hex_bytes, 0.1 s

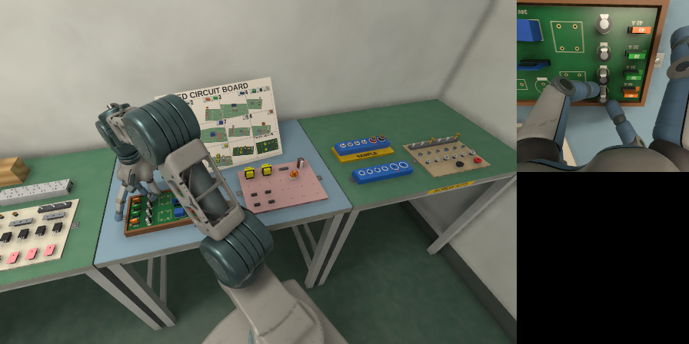R -362 631 520, -1 100 0, -87 -1 50, 20, tips 0 -20 158, 113 0 147, 0 19 158, -114 0 146. Base. Head -37 45. Camera 1436, 0 71 70, 100 0 0

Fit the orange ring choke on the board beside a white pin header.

7FA7F57B7800800800DF88008008008168007EE8008008007F38007EF800800800800800
